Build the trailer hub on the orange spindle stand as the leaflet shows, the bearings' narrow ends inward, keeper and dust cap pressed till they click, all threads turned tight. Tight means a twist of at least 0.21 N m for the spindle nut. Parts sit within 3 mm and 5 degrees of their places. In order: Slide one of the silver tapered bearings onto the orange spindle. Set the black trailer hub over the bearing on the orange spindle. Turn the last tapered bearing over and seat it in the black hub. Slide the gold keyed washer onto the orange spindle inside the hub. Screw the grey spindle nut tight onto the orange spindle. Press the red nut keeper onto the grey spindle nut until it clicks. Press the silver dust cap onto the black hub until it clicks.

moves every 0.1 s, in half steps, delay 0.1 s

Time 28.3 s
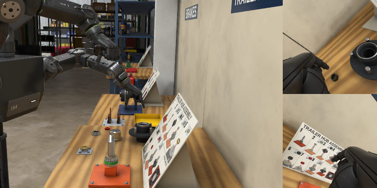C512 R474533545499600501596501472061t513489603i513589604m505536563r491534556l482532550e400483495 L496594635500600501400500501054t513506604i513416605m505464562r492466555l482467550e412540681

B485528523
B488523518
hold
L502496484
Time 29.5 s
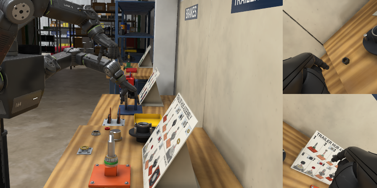C512 R472533562500600500597500476061t513489603i513589604m505536563r491534556l482532550e401483508 L490594653500600501400500496054t513506604i513416605m505464562r492466555l482467550e404539693

hold
hold
hold
R501504498502496501500
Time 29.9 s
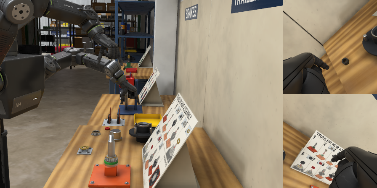C512 R472533563500600500597500476061t513489603i513589604m505536563r491534556l482532550e401483508 L490594653500600500400500496054t513506604i513416605m505464562r492466555l482467550e404539693

R506516500505490504500e523518486
R512530507508482507500e544534472
R519546512513472510500e565556457
R526560515519464512500e580578442
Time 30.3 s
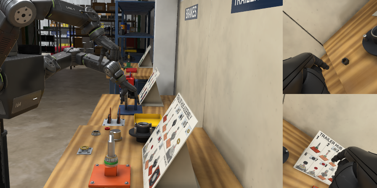C512 R474536564496600503599504485061t513489603i513589604m505536563r491534556l482532550e406487504 L490594653500600500400500496054t513506604i513416605m505464562r492466555l482467550e404539693

R534574512523458512500e590604429
R541582506530458510500e591628420
R547588496534460505500e586652416
R550594484538464503500e572668415
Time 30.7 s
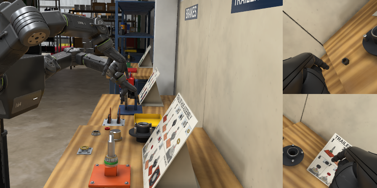C512 R480549566488598515599511509061t513489603i513589604m505536563r491534556l482532550e421505493 L490594653500600500400500496054t513506604i513416605m505464562r492466555l482467550e404539693

R552598467538472498500e554680416
R551602454535480495500e534682423
R548604442531488493500e515674433
R541602437525494491500e496658440
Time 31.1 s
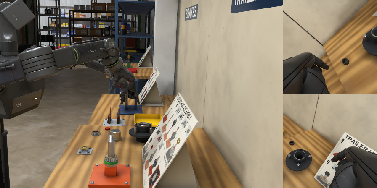C512 R488564561486594532597507524061t513489603i513589604m505536563r491534556l482532550e428532480 L490594653500600500400500496054t513506604i513416605m505464562r492466555l482467550e404539693

R534594438520498493500e488634454 Le503498499
R524578447514502493500e483608467
R515558459e485574479 Le502510501
R506534474e488546487
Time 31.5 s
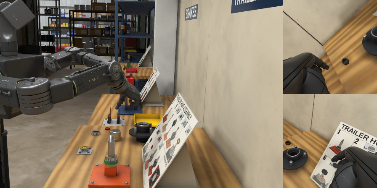C512 R494578553489591540597501525061t513489603i513589604m505536563r491534556l482532550e425551474 L490594653500600500400500496054t513506604i513416605m505464562r492466555l482467550e404538693

R501516487e495524496
Re500506500
hold
hold
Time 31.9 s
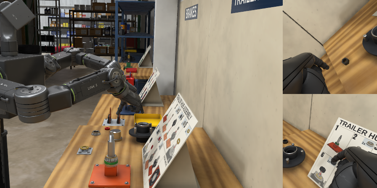C512 R494580551490591541597500524061t513489603i513589604m505536563r491534556l482532550e425553473 L490594653500600500400500496054t513506604i513416605m505464562r492466555l482467550e404540693

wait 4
R494498498
hold
hold
hold
